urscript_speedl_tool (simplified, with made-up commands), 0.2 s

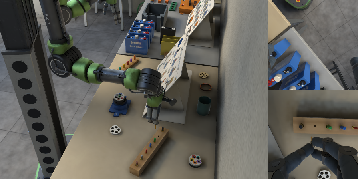R 80 843 832, 1 99 -10, -41 -9 -91, 0, tips 0 -7 145, 12 6 147, -12 3 145. L -138 760 1594, 0 100 0, -56 0 83, 126, tips 0 75 145, 12 -74 147, -12 -74 147. Base. Camera 1802, 0 64 77, 100 0 0

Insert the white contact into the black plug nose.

right: speedl(in_tool([-0.208, -0.124, -0.073, 0.00, 0.00, 0.00]), a=5)
right: rq_move(255)
right: set_thumb([0.000, -0.005, 0.000])
right: set_index([0.000, 0.000, 0.000])
right: set_middle([0.000, -0.002, 0.004])
left: speedl(in_tool([0.000, 0.000, 0.000, 0.00, 0.00, 0.00]), a=5)
left: rq_move(0)
left: set_thumb([0.000, 0.000, 0.000])
left: set_index([0.000, 0.000, 0.000])
left: set_middle([0.000, 0.000, 0.000])
set_base([0.000, 0.000, 0.00])
